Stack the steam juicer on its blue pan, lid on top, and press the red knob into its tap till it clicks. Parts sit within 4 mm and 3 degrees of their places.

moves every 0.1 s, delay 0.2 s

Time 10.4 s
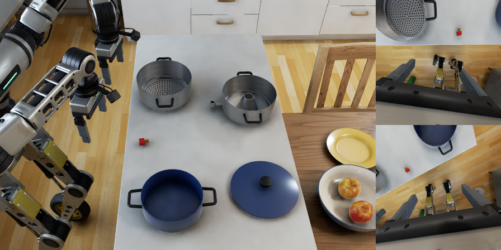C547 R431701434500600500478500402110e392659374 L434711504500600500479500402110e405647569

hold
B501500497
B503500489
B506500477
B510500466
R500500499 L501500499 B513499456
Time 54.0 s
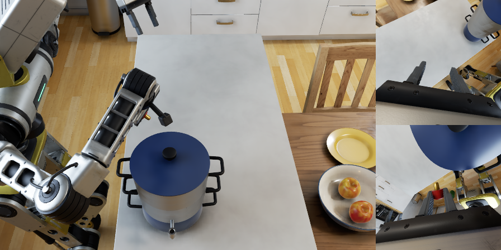C547 R464694435490588547449536422024e431671354 L462690534539584462430500429061e377666581

R514499453508510510500
R514500454508510510500
R514502454508510511500e487507488
R514505454508510511500
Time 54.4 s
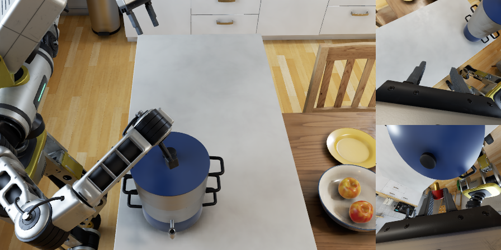C547 R470693412485577562430536439024e421679342 L462690534539584462430500429061e377666581

R513511456508510510500
R513517458508510510500
R513523461508510511500
R511529465508510511500
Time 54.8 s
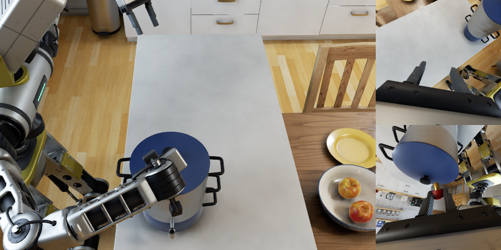C547 R476696391484565574416530455024e417683338 L462690534539584462430500429061e377666581

R509536471508510511500
R508541476507510511500
R508544482507510510500
R507546488508511510500
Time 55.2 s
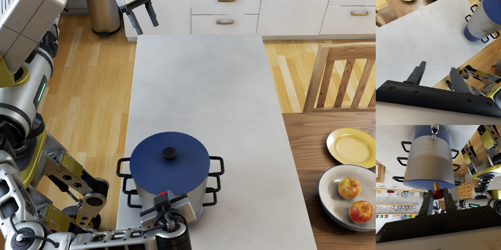C547 R480708378485554583407521470024e417689338 L462690534539584462430500429061e377666581

R505545497508510510500
R504541505507509509500e502517503
R503532512505507507500
R502522515504505505500
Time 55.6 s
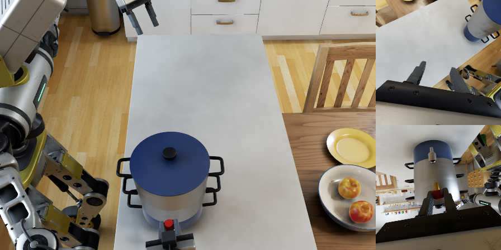C547 R483728372491541591401508487024e418698339 L462690534539584462430500429061e377666581

R500514515502503503500
R499508512
R500503506
hold
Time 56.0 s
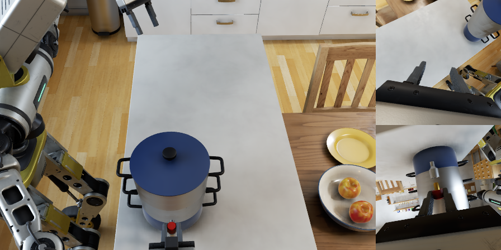C547 R484739378496534594400500495024e418703340 L462690534539584462430500429061e377666581

hold
hold
R500503501
R500507501
R500509500
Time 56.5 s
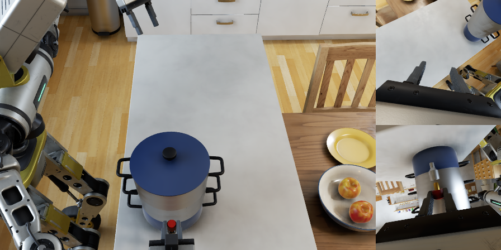C547 R484740380496534594400500496024e417703340 L462690534539584462430500429061e377666581

R500509500
R500509500
R500509500
R500508500
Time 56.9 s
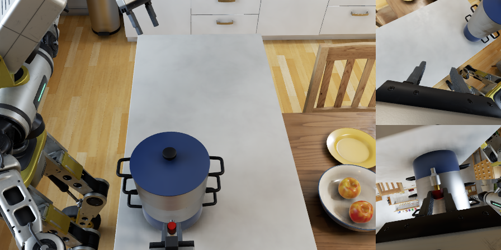C547 R484744380496534594400500496024e418705340 L462690534539584462430500429061e377666581

R500507500
R500510500
R500513500
R500513500
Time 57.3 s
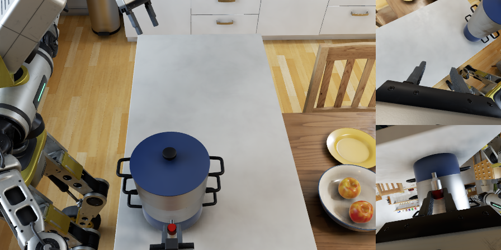C547 R484746380496533594400501495024e419707342 L461690534539584462430500429061e377666581

R500512500
R500509500
R500505500
R500502500
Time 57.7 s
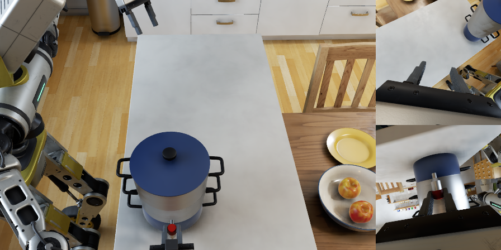C547 R484746380496532595400501495024e419707342 L461690534539584462430500429061e377666581

R500499500
R500498500
hold
hold
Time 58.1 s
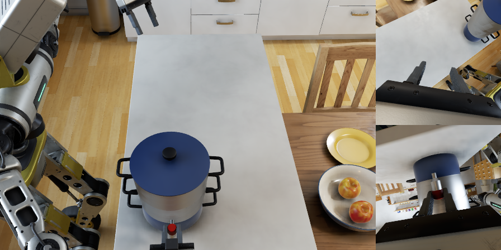C547 R484746380496534594400500495024e418706341 L462690534539584462430500429061e377666581

R500499500
R500500500500500500516
R500501500
hold
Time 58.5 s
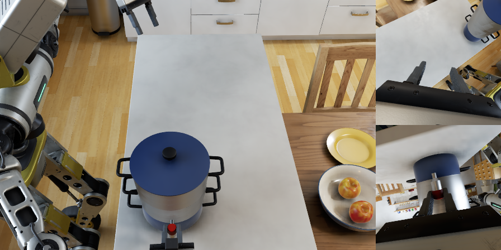C547 R484746380496534594400500496028e418706341 L462690534539584462430500429061e377666581

hold
R500500499
R500497492
R501494484
R501489476
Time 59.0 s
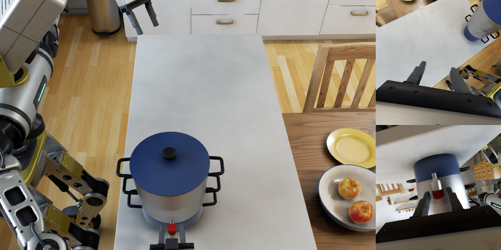C547 R484746380496534594400500496040e418706341 L462690534539584462430500429061e377666581

R501484471500500500506
R501479471
R501476475500500500506
R501478482
